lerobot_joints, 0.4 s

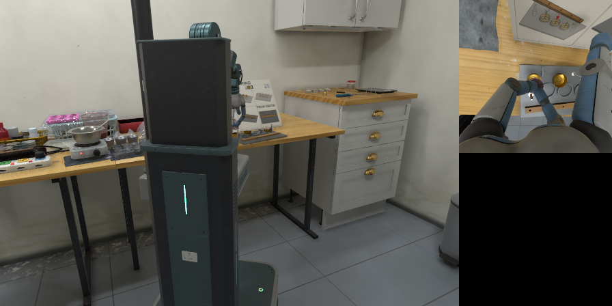R joints -33 43 3 123 -3 44 80, 545 40 77, 18 0 -98, 4 -100 0, 0, tips 0 -8 157, 121 0 141, 0 10 157, -121 0 141. Torso joints 450. Base. Camera -870 -289 391, 92 24 -31, 24 -97 -2
{"j1.pos": -32.7, "j2.pos": 43.1, "j3.pos": 2.8, "j4.pos": 122.7, "j5.pos": -2.9, "j6.pos": 44.3, "j7.pos": 79.7, "grip.pos": 0, "thumb_x.pos": 0.0, "thumb_y.pos": -8.4, "thumb_z.pos": 157.1, "index_x.pos": 121.1, "index_y.pos": 0.0, "index_z.pos": 140.9, "middle_x.pos": 0.0, "middle_y.pos": 10.0, "middle_z.pos": 157.0, "ring_x.pos": -121.0, "ring_y.pos": 0.0, "ring_z.pos": 140.9, "t1.pos": 450.2, "forward.pos": 0.0, "left.pos": 0.0, "turn_left.pos": 0.0}

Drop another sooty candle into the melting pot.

{"j1.pos": -39.5, "j2.pos": 47.1, "j3.pos": -11.6, "j4.pos": 127.8, "j5.pos": -6.0, "j6.pos": 48.9, "j7.pos": 76.6, "grip.pos": 0, "thumb_x.pos": 0.0, "thumb_y.pos": -7.7, "thumb_z.pos": 156.9, "index_x.pos": 121.1, "index_y.pos": 0.0, "index_z.pos": 141.1, "middle_x.pos": 0.0, "middle_y.pos": 8.7, "middle_z.pos": 156.7, "ring_x.pos": -121.1, "ring_y.pos": 0.0, "ring_z.pos": 141.1, "t1.pos": 450.3, "forward.pos": 0.1, "left.pos": 0.0, "turn_left.pos": 0.0}
